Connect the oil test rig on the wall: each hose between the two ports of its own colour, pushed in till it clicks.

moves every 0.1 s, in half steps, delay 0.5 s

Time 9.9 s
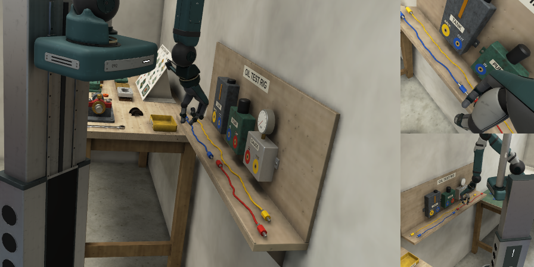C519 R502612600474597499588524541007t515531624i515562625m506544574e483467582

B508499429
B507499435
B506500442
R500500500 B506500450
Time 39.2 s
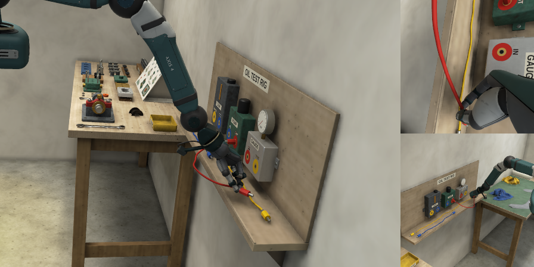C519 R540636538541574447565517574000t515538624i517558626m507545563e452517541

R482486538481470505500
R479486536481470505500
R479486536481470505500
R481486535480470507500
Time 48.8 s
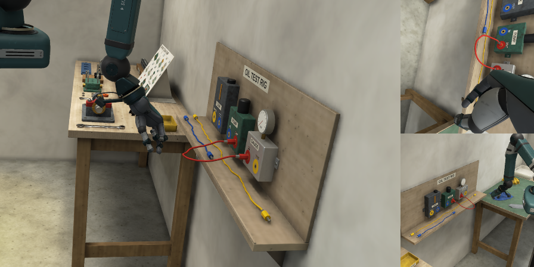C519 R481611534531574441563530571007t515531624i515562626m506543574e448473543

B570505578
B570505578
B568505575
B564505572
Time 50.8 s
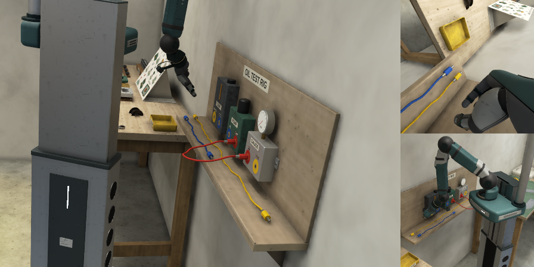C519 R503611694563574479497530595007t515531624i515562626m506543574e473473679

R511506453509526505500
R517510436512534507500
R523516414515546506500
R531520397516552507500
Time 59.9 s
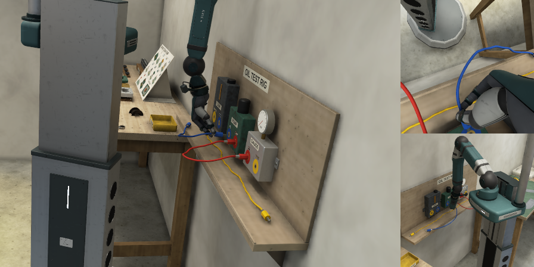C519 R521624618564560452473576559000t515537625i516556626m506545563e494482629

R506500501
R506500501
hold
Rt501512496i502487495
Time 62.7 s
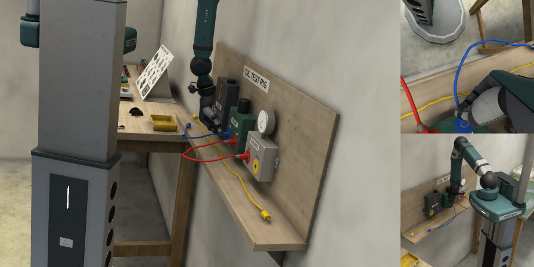C519 R528624620565559453474576560000t520539624i516557626m506545563e494482631

R478494533521538492500m500500502
R475498541528546489500t500501500
R473502545533552487500
R477506547535556488500
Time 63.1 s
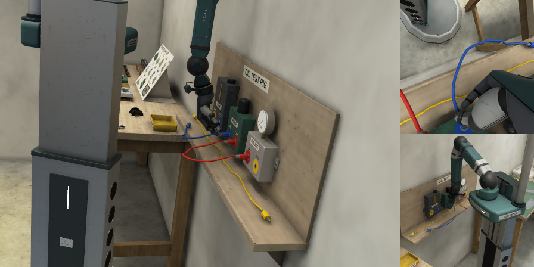C519 R526623621563560450480574564005t515533624i516561625m507543572e494482631

R481508544538556490500
R480508542540556491500
R481506540539554493500
R481504535541554494500
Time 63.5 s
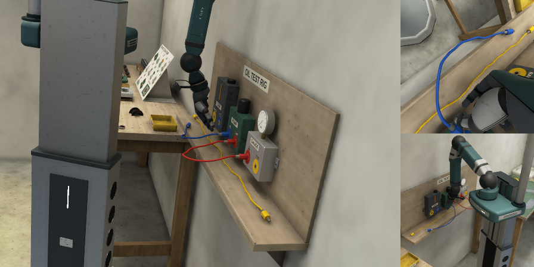C519 R520622629551564443507563578007t515531624i515563625m507543574e494480636

R483504532541554494500
R484506530543554495500
R484506528543554498500
R483504525543552498500
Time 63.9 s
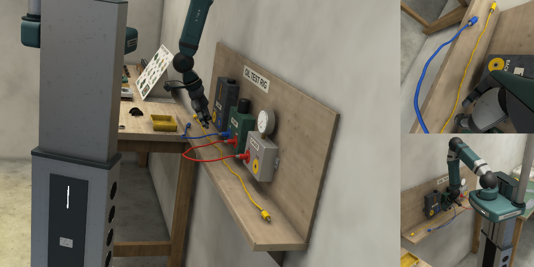C519 R515624637533577446544538581007t515531624i515563625m507543574e494482641

R482502526543552498500
R481502528546550497500
R478504529546548497500
R474502531548548498500
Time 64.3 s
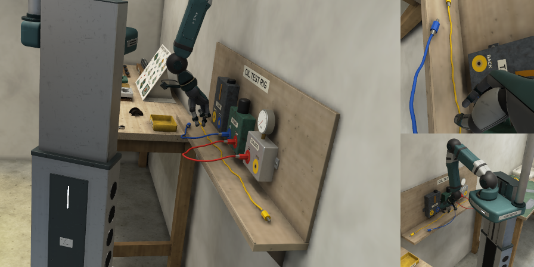C519 R511626644517591462575513565007t515531624i515563625m507543574e495485645

R473502533550546497500
R470500538552544498500
R466502542555540498500
R468508542557538499500
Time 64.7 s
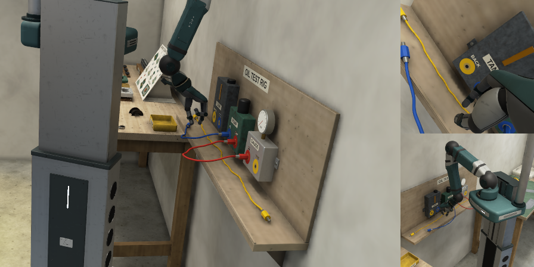C519 R507627651509599488594495533007t515531624i515563625m507543574e497489647

R470516538557536501500
R479526532552532503500
R488532523546528504500
R495530516536522503500
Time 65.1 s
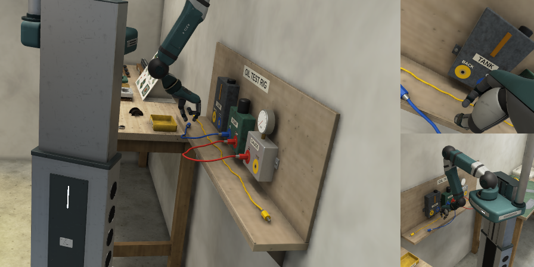C519 R501627660512597522599488498007t515531624i515563625m507543574e499497652

R499526509527518502500
R500522504518512501500
R501514503512506500500
R502506501504504500500
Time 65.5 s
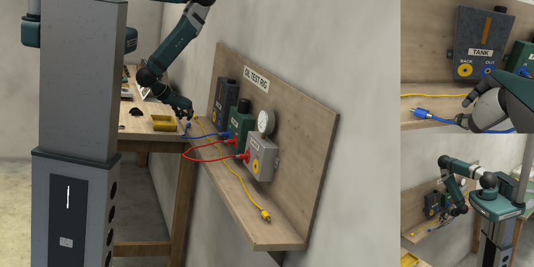C519 R496630668521582553595495469007t515531624i515563625m507543574e500512660

hold
R498500499500500500500
R498500499
hold
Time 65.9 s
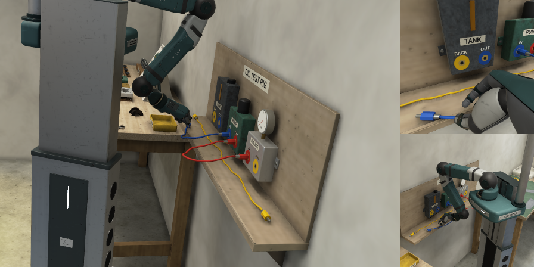C519 R496635671527571565591503458007t515531624i515563625m507543574e500523662

R502500501
R504500509497496501500
R508498518495492501500
R511496528493488503500
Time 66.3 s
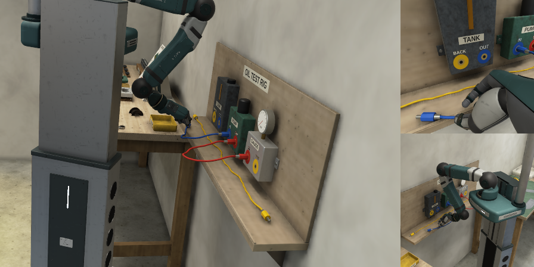C519 R496635671528570565590504457007t515531624i515563625m507543574e500525662

R515496534491486504500
R515498537488484505500
R516498540488484505500
R516502540488484505500
R514510536489484503500
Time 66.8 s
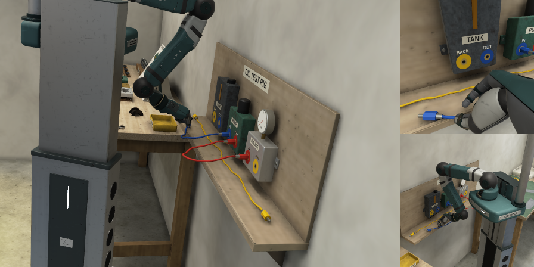C519 R497635673526572565592504460007t515531624i515563625m507543574e499523663

R508518521493490503500
R505524508
R500522500
R500516500500500500500
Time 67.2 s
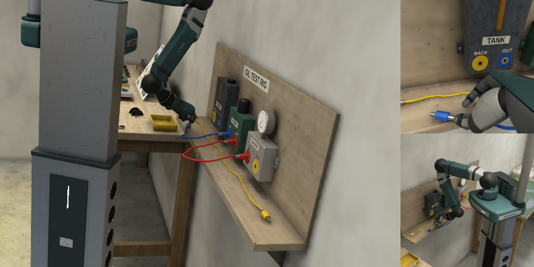C519 R500635680516577562595504470007t515531624i515563625m507543574e497515669

R505508499498500499500
R511504497497500501500
R515502498497500501500
R517500499497500501500
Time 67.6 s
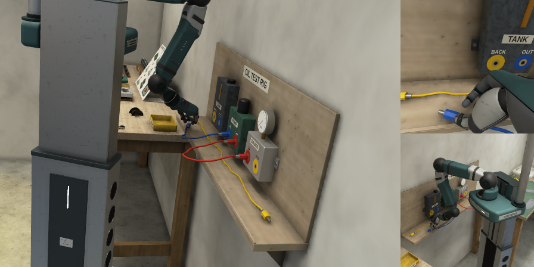C519 R502639685510581558597505477007t515531624i515563625m507543574e495514671

R515500498495500501500
R515500498
R509504496
R504510498
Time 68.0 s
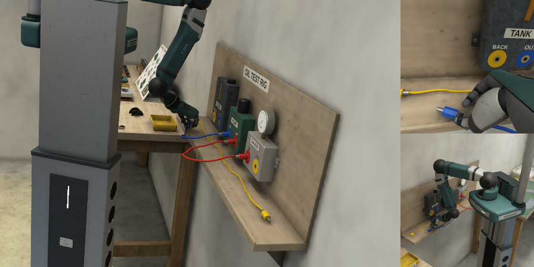C519 R503641685510581558597504477007t515531624i515563625m507543574e496516671

R500512500
R502510501
hold
hold
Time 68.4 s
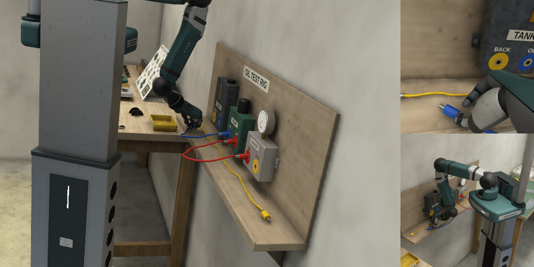C519 R506641684509583555597505477007t515531624i515563625m507543574e496514670

Ri500501501
hold
hold
R497504498
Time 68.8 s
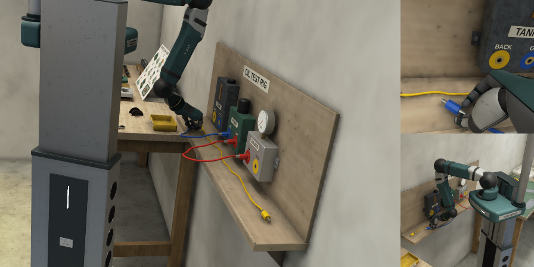C519 R507643684510583555597504477006t515531624i515562625m507543574e497516669

R497506498
R497506498i499502500
hold
Ri498503500
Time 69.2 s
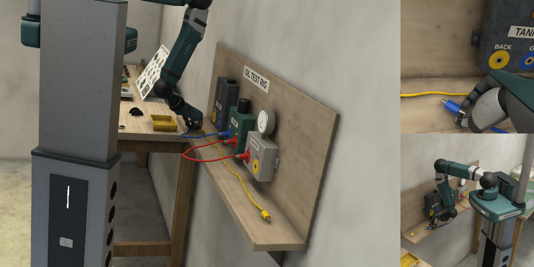C519 R507643684510583555597504477006t515531624i516561625m507543574e497516669

Ri498503501
Rt500505500i500498501
Ri500497501
Rt500505500i500495500
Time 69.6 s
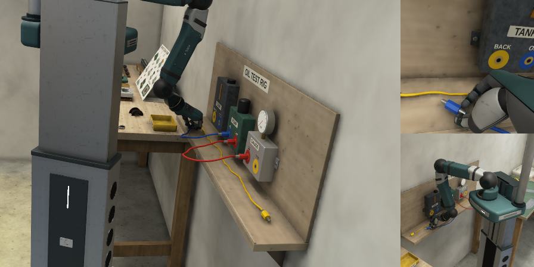C519 R507643684510583555597504477006t515531624i516561625m507543574e497516669

Rt500503499i500495499
Rt501511496i502489495m500500497
Rt501516493i503482492
Rt502517493i503483492m500500497
Rt501517494m500500497
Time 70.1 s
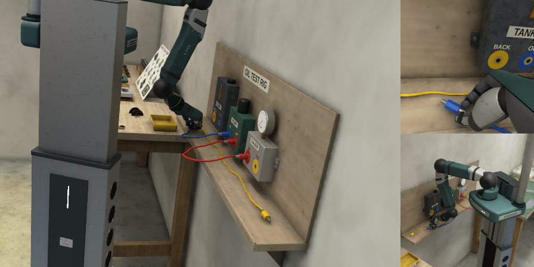C519 R507643683510583555597503477003t515534625i516560626m507543574e497516669

Ri502484494m500500497
Rm500500497
Rm500500497
Ri503483493m500500497
